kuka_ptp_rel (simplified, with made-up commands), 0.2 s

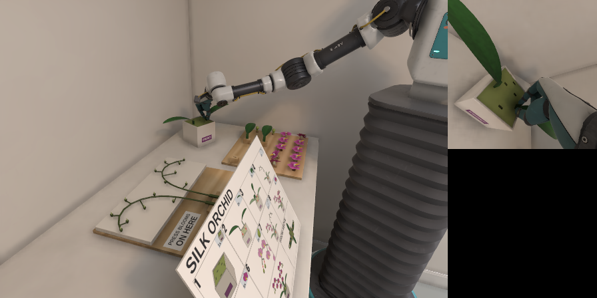R joints 16 49 48 4 -69 58, 290 -768 919, -31 -8 -95, 14 -99 4, 0, tips 16 36 124, 16 58 125, 6 45 63, -10 43 56, -22 41 51. Torso joints 455. Base. Camera 957 141 1333, -58 -67 -46, -76 65 2

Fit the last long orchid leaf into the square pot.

PTP_REL {A1 0.40, A2 -0.24, A3 -0.62, A4 -0.34, A5 0.35, A6 -0.09}
GRIP(0.0)
